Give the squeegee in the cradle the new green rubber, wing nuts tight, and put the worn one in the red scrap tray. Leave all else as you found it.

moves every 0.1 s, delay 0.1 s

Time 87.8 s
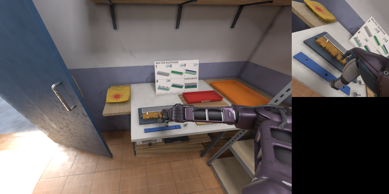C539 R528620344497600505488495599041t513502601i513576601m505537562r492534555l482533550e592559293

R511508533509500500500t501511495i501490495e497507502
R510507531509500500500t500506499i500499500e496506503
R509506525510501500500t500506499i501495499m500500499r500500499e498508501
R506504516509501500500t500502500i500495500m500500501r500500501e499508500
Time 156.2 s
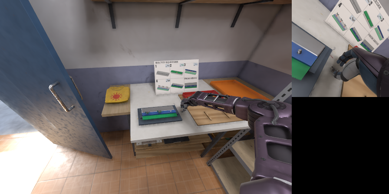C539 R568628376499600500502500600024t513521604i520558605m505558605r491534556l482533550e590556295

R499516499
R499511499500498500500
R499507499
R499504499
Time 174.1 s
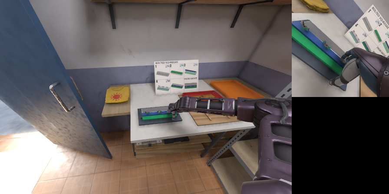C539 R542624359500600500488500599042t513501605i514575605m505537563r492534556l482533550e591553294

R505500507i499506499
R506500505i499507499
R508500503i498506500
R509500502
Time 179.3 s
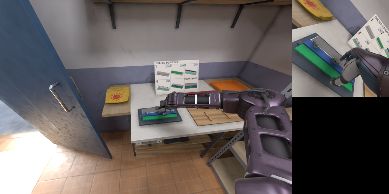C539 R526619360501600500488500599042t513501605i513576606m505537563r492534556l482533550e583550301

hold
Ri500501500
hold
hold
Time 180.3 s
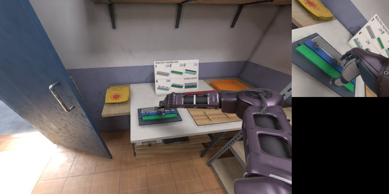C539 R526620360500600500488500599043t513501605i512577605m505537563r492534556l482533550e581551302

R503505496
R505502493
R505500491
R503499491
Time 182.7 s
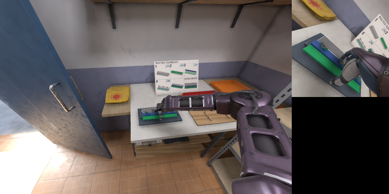C539 R522623359500600500488500599042t513501605i515575606m505537563r492534556l482533550e579553304

R509500501
R510500499i498504499
R509499497i497502499
R508499495i497500499
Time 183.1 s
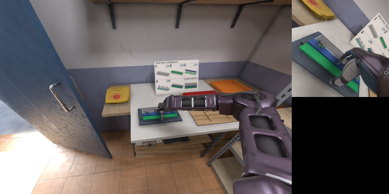C539 R525623359500600500487500599045t513501605i514581605m505537563r492534556l482533550e581553302

R506499493i497498500
R505500491i498496500
R503500490i498495501
R500500489i498493501
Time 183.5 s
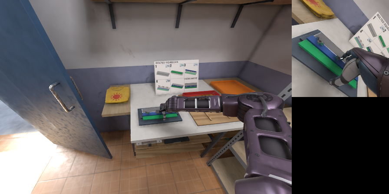C539 R527623358500600500488500599046t513501605i512584604m505537563r492534556l482533550e584553300

R497499490i499492501
R494499491i500492501
R493499492i501491501
R491499493i502492501
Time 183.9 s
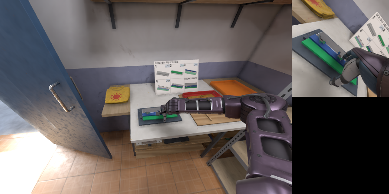C539 R527623354500600500488500599045t513501605i510581604m505537563r492534556l482533550e584553300

R490499495i502492501
R489500497
R489500499i503495501e493497505
R490500501i503497501
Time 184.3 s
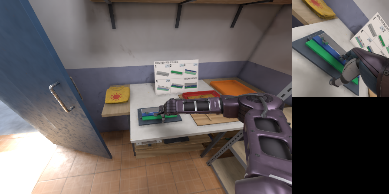C539 R524623353500600500488500599042t513501605i511574605m505537563r492534556l482533550e583553301

R491500503i503500501
R491500505i502503501
R493500507i502504500
R496500508i502505500
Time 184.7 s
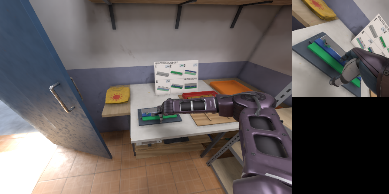C539 R521624354500600500488500599040t513501605i513571606m505537563r492534556l482533550e580554303

R499500508i501507499
R501500508i501508499
R503500507i500508499
R505500506i499508499
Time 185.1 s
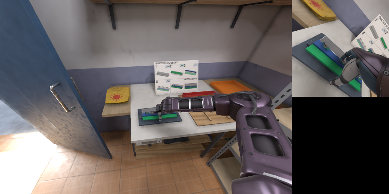C539 R521624357500600500488500599040t513501605i514573606m505537563r492534556l482533550e579554304

R507499505i499508499
R508499503i499507499
R509499501i498506499
R510500500
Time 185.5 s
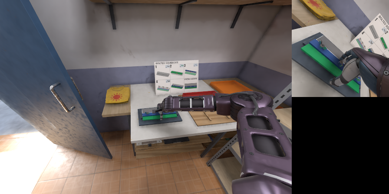C539 R523624359500600500487500599043t513501605i515578606m505537563r492534556l482533550e580554303

R509500498i498502499
R509500496i497500499
R507500493
R505499491i497497500
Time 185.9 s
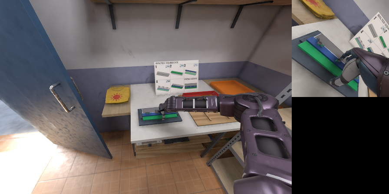C539 R526624359500600500487500599046t513501605i514583605m505537563r492534556l482533550e582554301

R503499490i497495500
R501499490i498493501
R497500490i499492501
R495500490
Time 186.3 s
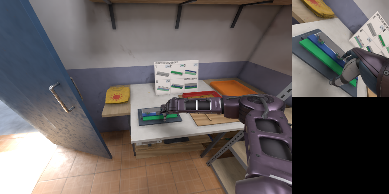C539 R528624356500600500488500599046t513501605i511583604m505537563r492534556l482533550e584554300

R493500491i500492501
R492499493i501491501
R490499495e494497504
R489499496i502492502
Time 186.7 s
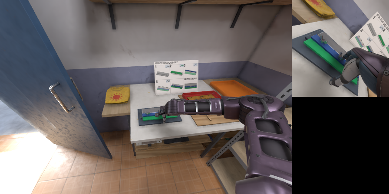C539 R526624354501600500488500599044t513501605i510579604m505537563r492534556l482533550e584554300

R489499498
R489499500i503496501
R490500503
R491500504i503501500
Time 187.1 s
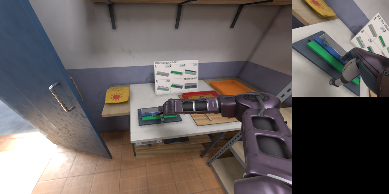C539 R523624353500600500489500599040t513501605i511572606m505537563r492534556l482533550e582553302

R494500503i503503500
Ri502505500
Ri502506500
Ri501507500
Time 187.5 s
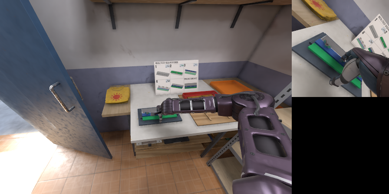C539 R521624354500600500488500599040t513501605i513571606m505537563r492534556l482533550e580553303

Ri501507500
R498499502i500507499
R497499505
R498499507
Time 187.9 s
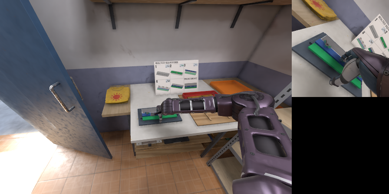C539 R521624355500600500488500599042t513501605i514576606m505537563r492534556l482533550e580553303

R500500508i499505499
R502500508i499506499
R504500508
R506500506i499507498
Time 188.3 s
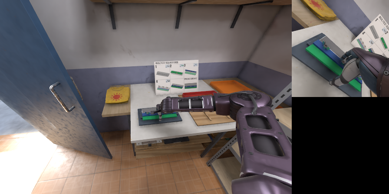C539 R521624358500600500488500599042t513501605i514576606m505537563r492534556l482533550e579554304

R508500504
R508500502
R509499501i498503499
R509499499
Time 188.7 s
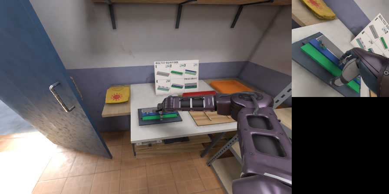C539 R523624359500600500487500599045t513501605i514580604m505537563r492534556l482533550e580554303

R509499497i498500500
R508500494i498499501
R506500492i498497501
R504500491i498495501
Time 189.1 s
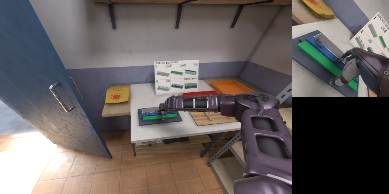C539 R527624359500600500487500599046t513501605i513583604m505537563r492534556l482533550e582554301

R502500490i498493501
R500500490i498492501
R497500490i499492501
R495500491i500492501
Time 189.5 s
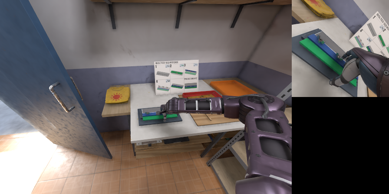C539 R528624356500600500488500599045t513501605i511582604m505537563r492534556l482533550e584554300

R493499492i501491501e497497502
R491499493i502491501
R489499495
R489500496
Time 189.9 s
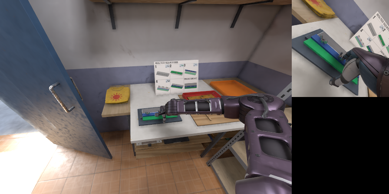C539 R526624353501600500489500599043t513501605i510577605m505537563r492534556l482533550e584554300

R489499499i503497501
R489500501
R490500503i503500501
R491500505i503502501
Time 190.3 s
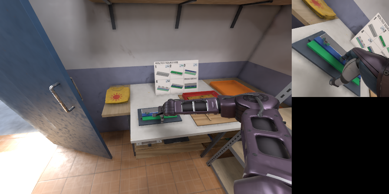C539 R523624353500600500489500599040t513501605i512572606m505537563r492534556l482533550e581554302

R493499507i502504500
R496499508i502505500
R498500508i501506499
R501500508i500507499
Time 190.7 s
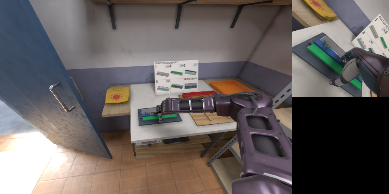C539 R521624356500600500488500599040t513501605i514571606m505537563r492534556l482533550e579554304

R503500508i500508499
R505499507i499508499
R507499505i499509498
R508499503
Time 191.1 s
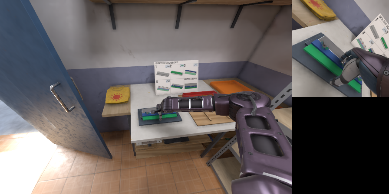C539 R522625359500600500488500599042t513501605i515575606m505537563r492534556l482533550e579554304

R509499501i498506498
R509499500
R509500498
R508500495i497500500
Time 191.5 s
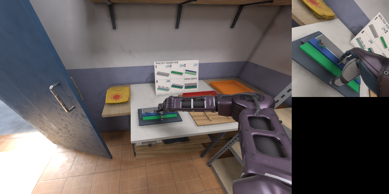C539 R525624359500600500487500599045t513501605i515581604m505537563r492534556l482533550e581554302

R507500493i497498501
R505499491i497496501
R504499491i497494501
R501499490i498492501
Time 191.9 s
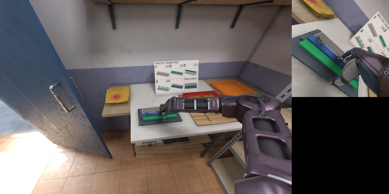C539 R527624358500600500487500599046t513501605i513584604m505537563r492534556l482533550e583554301

R498500490i499491501e501497499
R495500490i500491501
R493500491i501491501
R494498493i502491502
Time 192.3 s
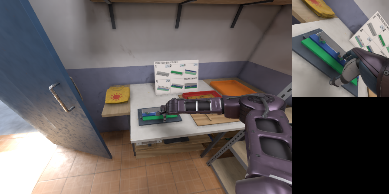C539 R527624355500600500488500599045t513501605i510581604m505537563r492534556l482533550e584553300

R498496496i502491502
R500492497i503490502
R501487498i503490501
R490485499i503492501
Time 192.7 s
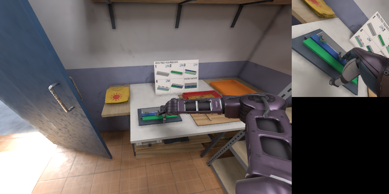C539 R527623354501600500489500599043t513501605i510578605m505537563r492534556l482533550e584553299

R469486503i503494501
R449490507i502499500e461495524
R441496509i500505499e453497526
R451499507i499507499e460501520
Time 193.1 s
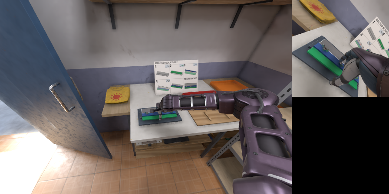C539 R517618355500600500488500599039t513501605i513570606m505537563r492534556l482533550e577550304

R472500503e478501510
hold
hold
hold
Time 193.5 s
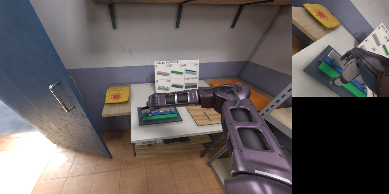C539 R505618357501600500488500599043t513501605i512577605m505537563r492534556l482533550e567550309

R498505499
R498510498
R499512498
R500510499
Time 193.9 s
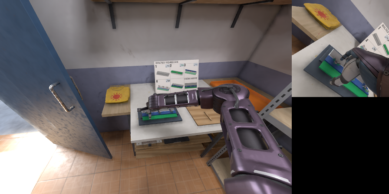C539 R505620357500600500488500599043t513501605i512577605m505537563r492534556l482533550e567551310

R502506496
R505503493
R505500491
R504499491
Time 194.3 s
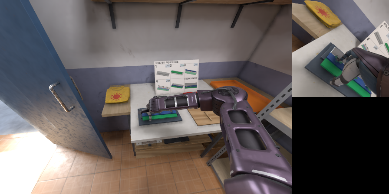C539 R506623356500600500488500599043t513501605i512577605m505537563r492534556l482533550e567553309

R501499491
R499499490
R496500490
R494499491i501495501
